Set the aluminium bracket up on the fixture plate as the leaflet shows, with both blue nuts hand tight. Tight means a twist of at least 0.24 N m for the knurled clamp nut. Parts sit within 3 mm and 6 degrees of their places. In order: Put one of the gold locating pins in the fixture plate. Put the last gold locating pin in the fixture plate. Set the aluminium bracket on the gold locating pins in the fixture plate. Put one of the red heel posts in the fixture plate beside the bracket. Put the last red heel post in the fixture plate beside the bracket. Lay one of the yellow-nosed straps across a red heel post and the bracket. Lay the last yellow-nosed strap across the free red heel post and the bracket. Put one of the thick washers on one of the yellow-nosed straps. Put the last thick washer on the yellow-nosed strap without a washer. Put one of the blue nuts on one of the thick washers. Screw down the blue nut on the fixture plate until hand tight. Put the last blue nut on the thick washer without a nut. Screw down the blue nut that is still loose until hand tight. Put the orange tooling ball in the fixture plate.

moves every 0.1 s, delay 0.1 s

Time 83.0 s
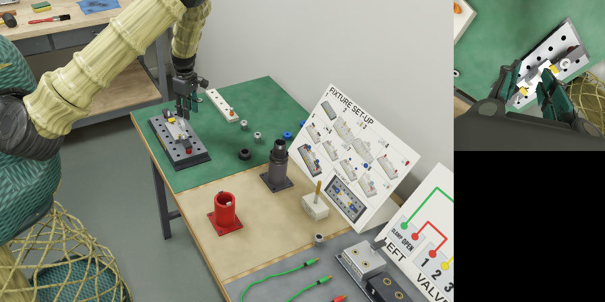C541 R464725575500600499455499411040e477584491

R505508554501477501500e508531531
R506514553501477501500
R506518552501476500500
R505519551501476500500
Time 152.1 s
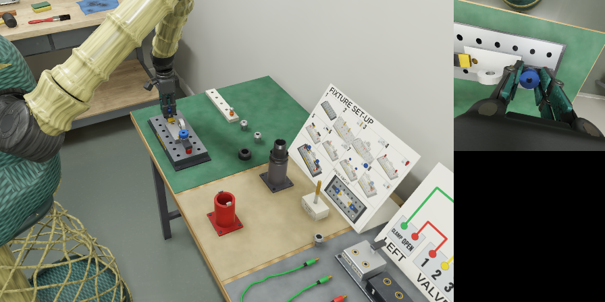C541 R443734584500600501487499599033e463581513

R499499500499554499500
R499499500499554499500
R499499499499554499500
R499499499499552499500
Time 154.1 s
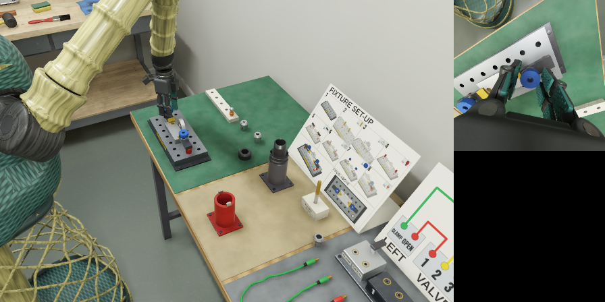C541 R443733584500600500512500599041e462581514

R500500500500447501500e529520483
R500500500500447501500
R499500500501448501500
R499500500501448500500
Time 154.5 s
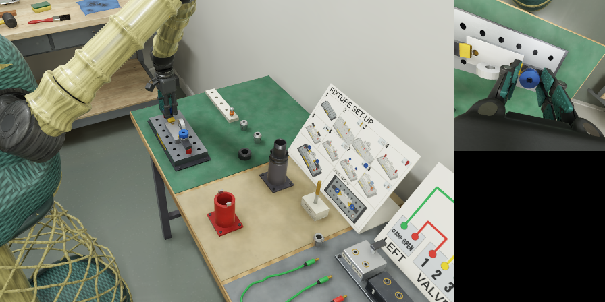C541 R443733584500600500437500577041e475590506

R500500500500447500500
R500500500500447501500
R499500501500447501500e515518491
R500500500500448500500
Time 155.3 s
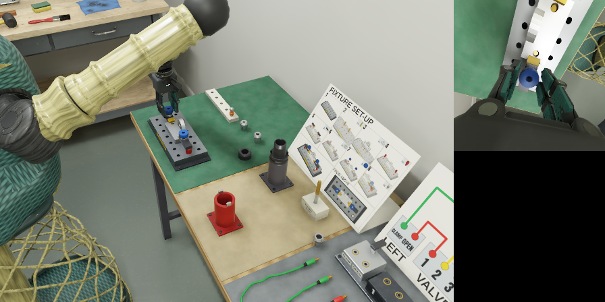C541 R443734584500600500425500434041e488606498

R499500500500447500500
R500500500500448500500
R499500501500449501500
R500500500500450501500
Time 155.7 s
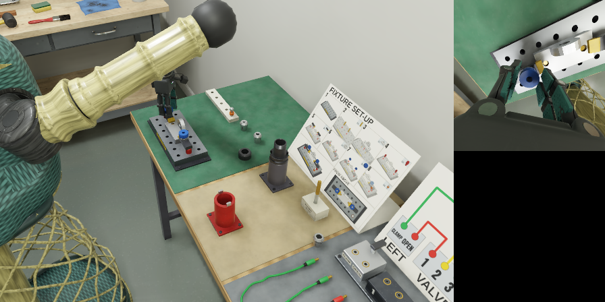C541 R443734584500600500494500400041e492612496

R500500500500450500500
R499500500500450500500
R499500501500450501500
R500500500500450500500
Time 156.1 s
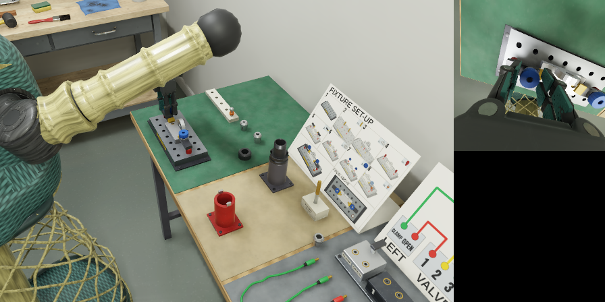C541 R442734584500600500565500424041e494616494

R500500500500449500500
R499499500500459501500
R499500500500480500500
R500500500
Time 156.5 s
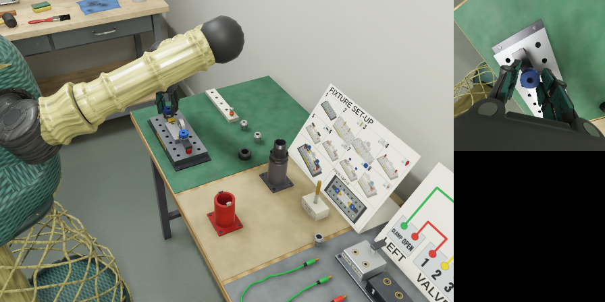C541 R443734584500600500598500478041e495619493

R500500500500499500500
R500499500500500500483
hold
R499500500
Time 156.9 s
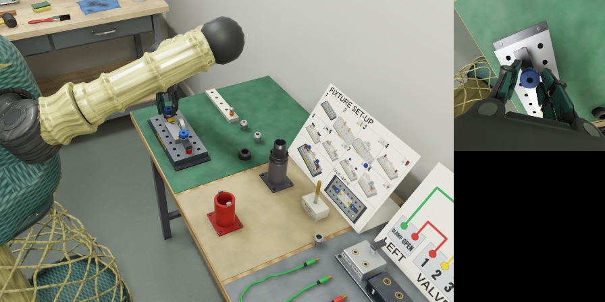C541 R443734584500600500598500480033e495619493

hold
R499500500500510500500
R499500500500530500500
R499500500500546500500
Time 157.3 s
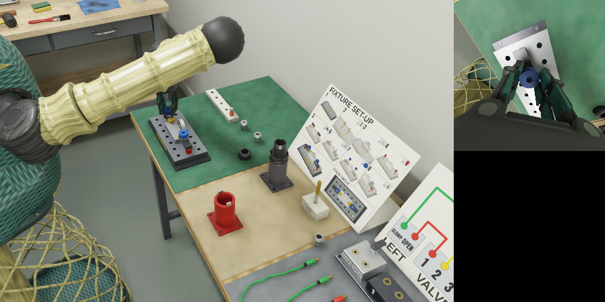C541 R443734584500600500595500468033e495618493

R499500500500551500500
R498500500500551500500
R498500500500551499500
R498500500500551499500
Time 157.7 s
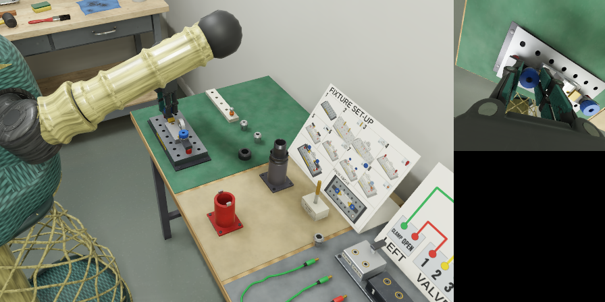C541 R443734584500600500546500411033e493614495

R498500500500552500500
R499500500500552500500
R499500500500552500500
R499500500500552500500
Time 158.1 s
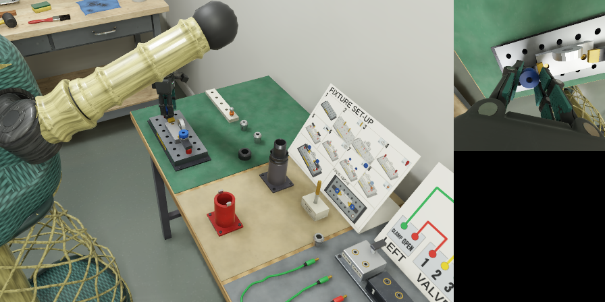C541 R443734584500600500480500402033e491610496

R499500500500551500500
R499500500500551499500
R499500500500551499500
R499500500500552499500e486482510
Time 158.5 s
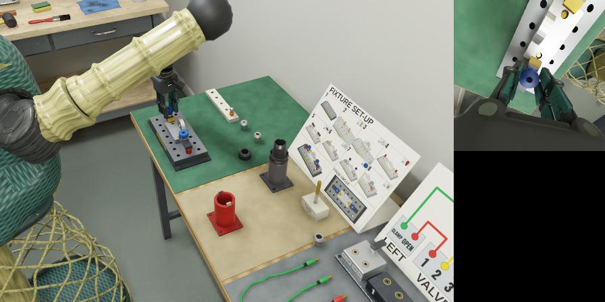C541 R443734584500600500412500453033e486603499

R499500500500553499500
R499500500500554499500
R499500500499553499500
R499500500499554499500e479479514
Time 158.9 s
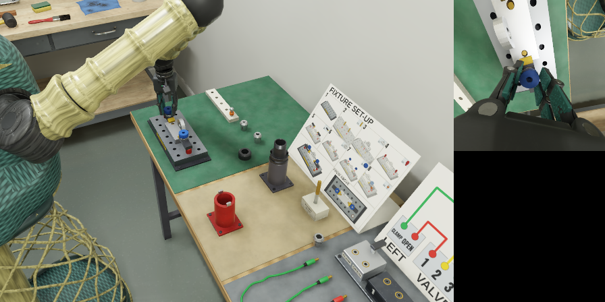C541 R443734584500600500405500531033e480596503

R499500500500554499500
R499500500500554499500
R499500500499554499500
R499500500499554499500e470477519
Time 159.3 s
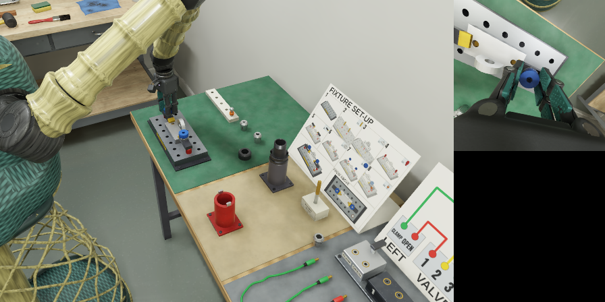C541 R443734584500600501448499586033e473589507

R499500500499554499500
R499499500499555499500
R499499500499555499500e463480521
R499499499499554499500
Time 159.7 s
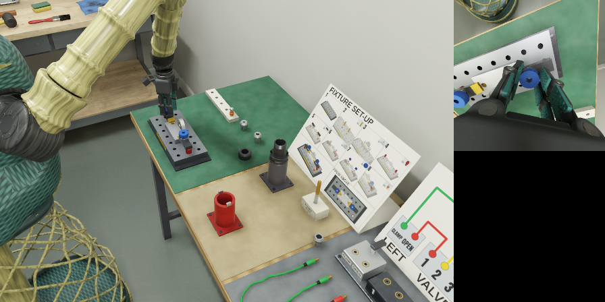C541 R443734584500600501538500592033e456577517

R499499499499553499500
R499499499499553499500
R499499499499538499500
R499499499499516499500
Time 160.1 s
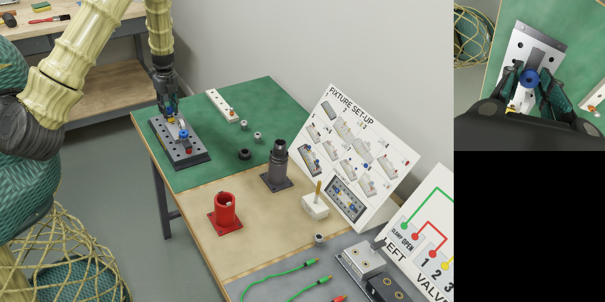C541 R443734584500600500592500538033e443572524

hold
hold
R499499499500499500514
R499499499500499500508
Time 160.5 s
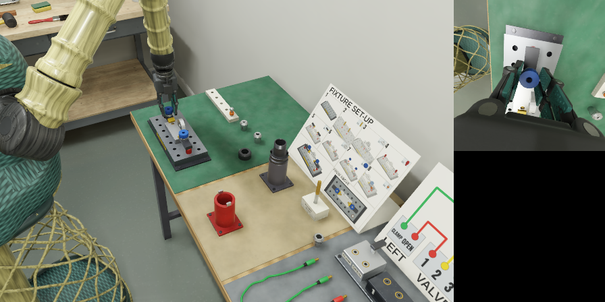C541 R443734584500600500595500532033e442572525

hold
hold
R500500501500493500500
R500500501500472500500
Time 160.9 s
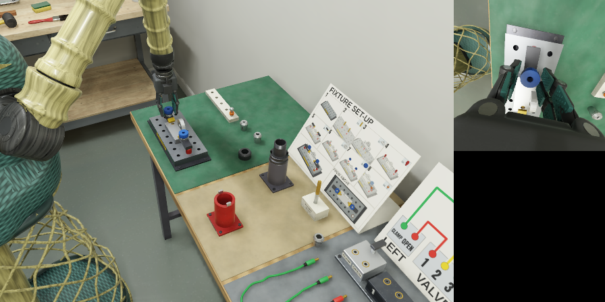C541 R443734584500600500594500533041e442572524

R500500500500454500500
R500500499500447501500e533513482
R500500500500446501500
R499500501500446501500
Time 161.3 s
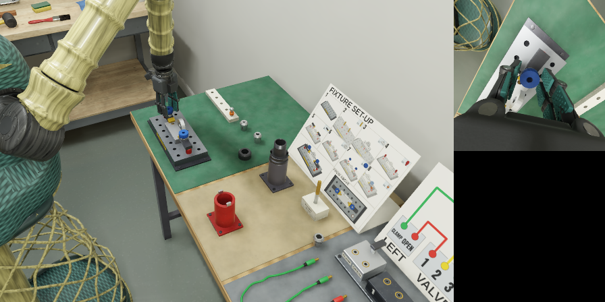C541 R443733584500600500553500585041e456578517

R500500500500446500500
R500500500500446500500
R499500500500446501500
R499500500500447501500e527521484
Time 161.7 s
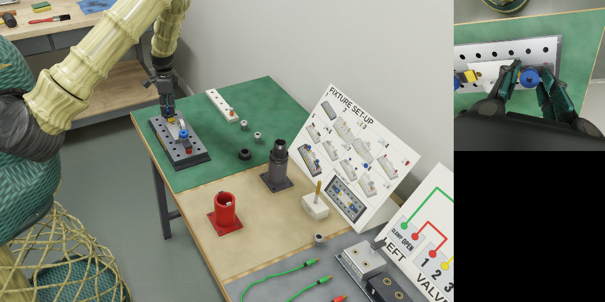C541 R443733584500600500473501596041e470587509

R500500500501446501500
R500500501501446501500
R499500500500446501500
R499500500500446500500
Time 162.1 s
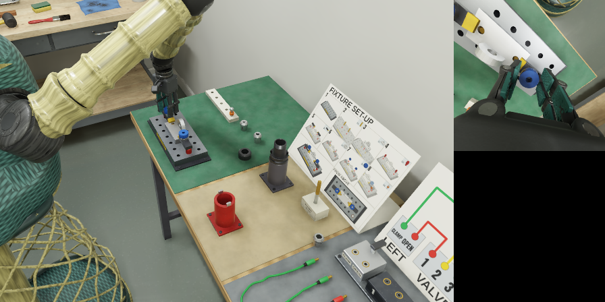C541 R443734584500600500417500555041e478594504

R500500500500446500500
R500500500500448501500
R500500501500449501500e510514493
R499501500500449500500
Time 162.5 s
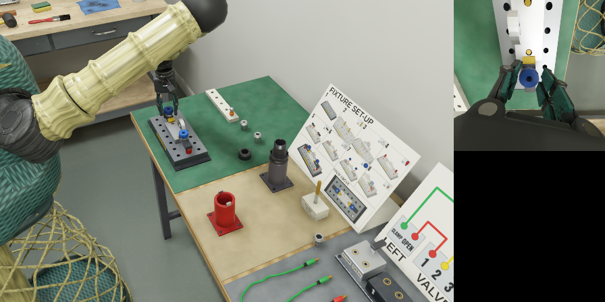C541 R443733584500600500403500477041e486602500

R499500500500449500500
R499499500500449500500
R500500500500449501500
R500500500500448501500
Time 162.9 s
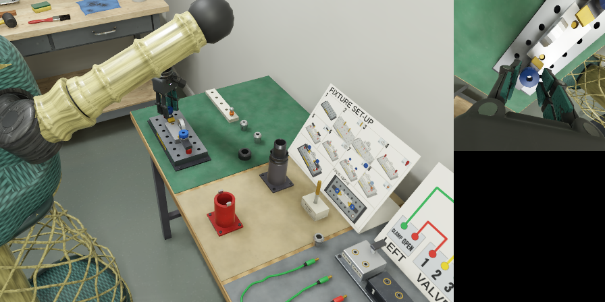C541 R443733584500600500455500411041e490609496

R499500500500448500500
R499500500500449500500
R500500500500449500500
R500500500500449501500
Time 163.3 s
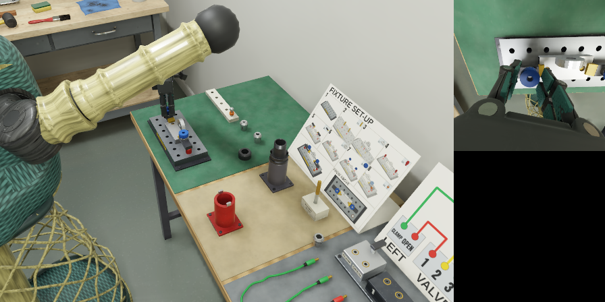C541 R443733584500600500531500405041e493614494

R499500501500448501500
R500500500500449500500
R500500500500449500500
R499500500500460500500
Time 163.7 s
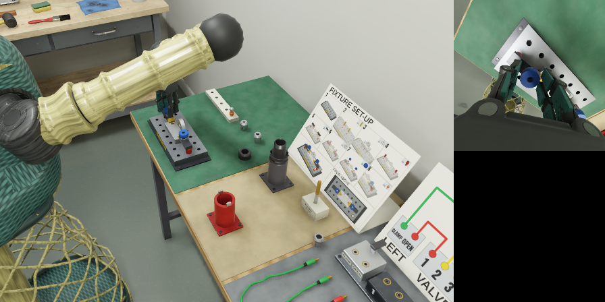C541 R443734584500600500589500454041e495619493

R499500500500480500500
hold
hold
R500500500500501500483
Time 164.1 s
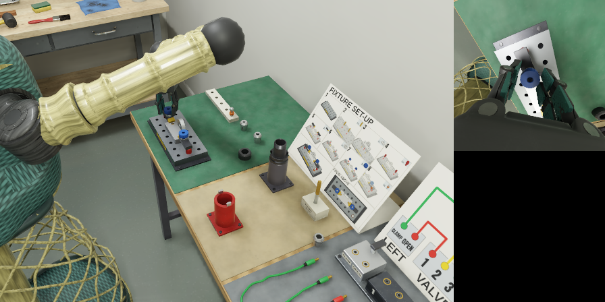C541 R442734584500600500598500480041e495619493

hold
hold
hold
R499500500500512500500
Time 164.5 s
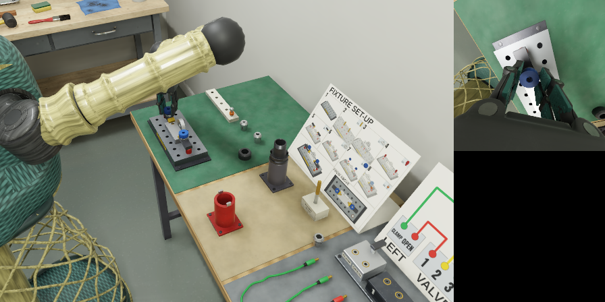C541 R443734584500600500598500480033e495619493

R499500500500532500500
R499500500500547500500
R499500500500551500500
R498500500500552499500
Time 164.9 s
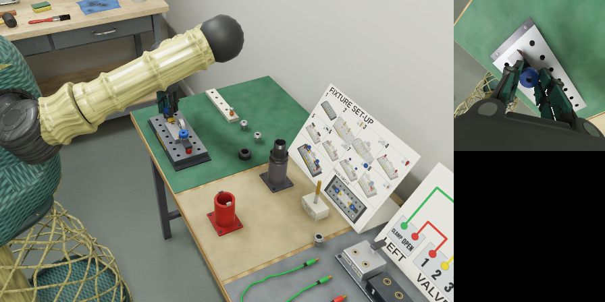C541 R443734584500600500575500434033e494616493

R498500500500552499500
R499500501500552500500
R499499500500551500500
R499499500500551500500
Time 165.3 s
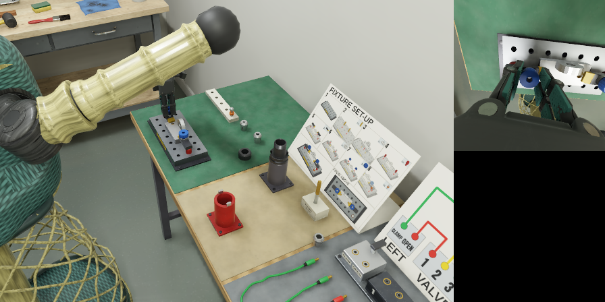C541 R443734584500600500507500400033e491612495

R499499500500552500500
R499499500500552500500
R499499500500551500500
R499499500500551499500
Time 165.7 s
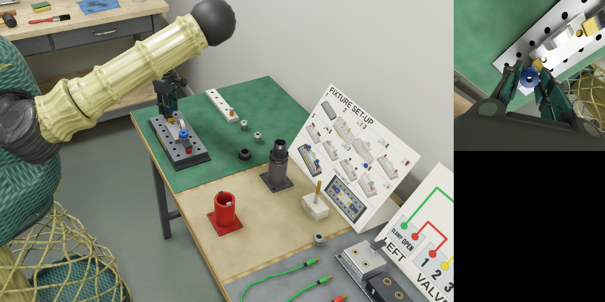C541 R443734584500600500434500425033e488606497

R499499500499552499500
R499499500500552500500
R499499500500552499500
R499499500500553499500
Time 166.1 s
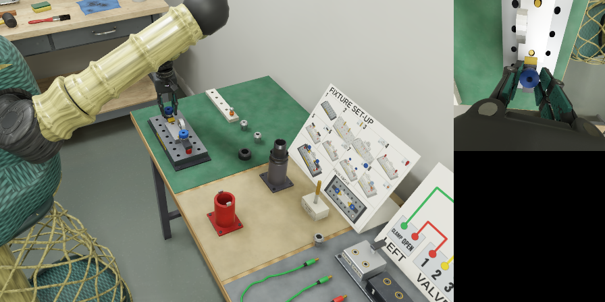C541 R443734584500600500400500493033e484600501

R499499500500554499500
R499499500499554499500
R499499500499555499500e478478515
R499499500500554499500
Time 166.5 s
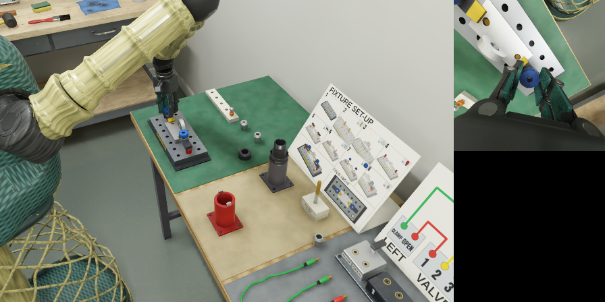C541 R443734584499600500427500568033e476592505

R499499500499553499500
R499499500499554499500e471477518
R499499500499555499500
R499499500499554499500
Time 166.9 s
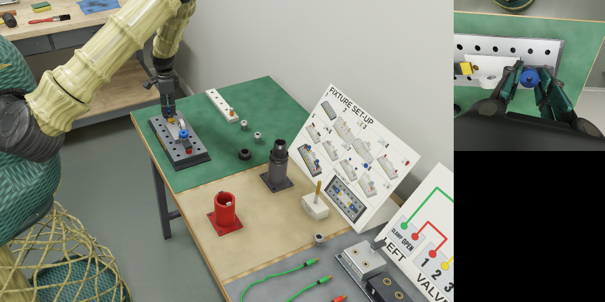C541 R443734584499600500489499599033e468585510

R499499500499554499500
R499499500499554499500
R499499499499554499500
R499499499499553499500e461484521
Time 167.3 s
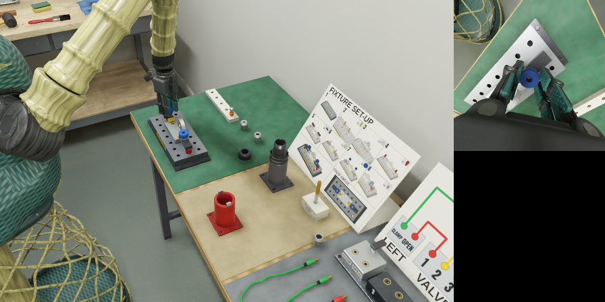C541 R443734584500600500573500568033e451575520

R499499499499536499500
R499499500499514499500
hold
hold
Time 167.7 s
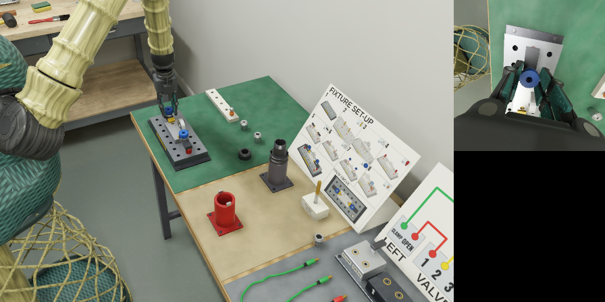C541 R443734584500600500595500532033e444573524

R499499499500499500515
R499499499500499500508
hold
R500499500500500500500
